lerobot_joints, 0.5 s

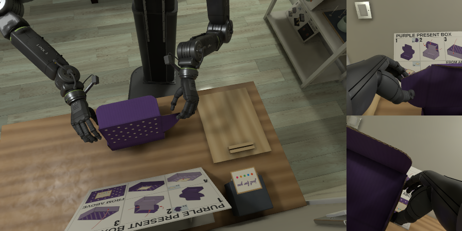R joints 67 53 -99 100 -42 -25 138, 601 -139 971, 48 49 -73, 78 14 61, 54, tips 12 6 105, 17 73 106, 3 73 105, -11 73 102, -23 75 92. L joints 6 18 -24 124 -10 -63 77, 529 110 986, 52 -47 -71, -81 -53 -24, 28, tips 13 -21 104, 18 -62 105, 3 -60 105, -11 -61 102, -23 -63 92. Torso joints 788. Base. Camera 839 91 1636, -41 1 -91, -2 100 2
{"right_j1.pos": 67.1, "right_j2.pos": 53.1, "right_j3.pos": -98.6, "right_j4.pos": 100.0, "right_j5.pos": -42.1, "right_j6.pos": -24.8, "right_j7.pos": 138.5, "right_grip.pos": 67, "right_thumb_x.pos": 12.3, "right_thumb_y.pos": 5.9, "right_thumb_z.pos": 104.8, "right_index_x.pos": 17.4, "right_index_y.pos": 72.7, "right_index_z.pos": 105.6, "right_middle_x.pos": 3.0, "right_middle_y.pos": 72.7, "right_middle_z.pos": 105.4, "right_ring_x.pos": -10.7, "right_ring_y.pos": 73.2, "right_ring_z.pos": 102.2, "right_little_x.pos": -23.5, "right_little_y.pos": 74.9, "right_little_z.pos": 91.8, "left_j1.pos": 6.4, "left_j2.pos": 17.7, "left_j3.pos": -23.8, "left_j4.pos": 123.7, "left_j5.pos": -9.6, "left_j6.pos": -63.2, "left_j7.pos": 76.7, "left_grip.pos": 35, "left_thumb_x.pos": 12.8, "left_thumb_y.pos": -20.5, "left_thumb_z.pos": 104.2, "left_index_x.pos": 17.9, "left_index_y.pos": -62.1, "left_index_z.pos": 105.3, "left_middle_x.pos": 3.1, "left_middle_y.pos": -59.8, "left_middle_z.pos": 105.2, "left_ring_x.pos": -10.8, "left_ring_y.pos": -61.4, "left_ring_z.pos": 102.2, "left_little_x.pos": -23.2, "left_little_y.pos": -62.7, "left_little_z.pos": 91.9, "t1.pos": 788.0, "forward.pos": 0.0, "left.pos": 0.0, "turn_left.pos": 0.0}

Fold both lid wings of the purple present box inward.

{"right_j1.pos": 67.0, "right_j2.pos": 53.0, "right_j3.pos": -98.6, "right_j4.pos": 100.0, "right_j5.pos": -42.1, "right_j6.pos": -24.9, "right_j7.pos": 138.5, "right_grip.pos": 69, "right_thumb_x.pos": 12.6, "right_thumb_y.pos": 4.7, "right_thumb_z.pos": 103.9, "right_index_x.pos": 17.4, "right_index_y.pos": 72.9, "right_index_z.pos": 105.6, "right_middle_x.pos": 3.0, "right_middle_y.pos": 72.9, "right_middle_z.pos": 105.4, "right_ring_x.pos": -10.6, "right_ring_y.pos": 72.8, "right_ring_z.pos": 102.3, "right_little_x.pos": -23.5, "right_little_y.pos": 74.9, "right_little_z.pos": 92.0, "left_j1.pos": 6.6, "left_j2.pos": 17.6, "left_j3.pos": -23.9, "left_j4.pos": 123.3, "left_j5.pos": -9.6, "left_j6.pos": -63.1, "left_j7.pos": 76.6, "left_grip.pos": 27, "left_thumb_x.pos": 12.9, "left_thumb_y.pos": -24.5, "left_thumb_z.pos": 104.9, "left_index_x.pos": 17.7, "left_index_y.pos": -56.0, "left_index_z.pos": 105.4, "left_middle_x.pos": 3.3, "left_middle_y.pos": -54.7, "left_middle_z.pos": 105.3, "left_ring_x.pos": -10.8, "left_ring_y.pos": -56.4, "left_ring_z.pos": 102.2, "left_little_x.pos": -23.2, "left_little_y.pos": -57.7, "left_little_z.pos": 91.9, "t1.pos": 788.0, "forward.pos": 0.0, "left.pos": 0.1, "turn_left.pos": 0.0}
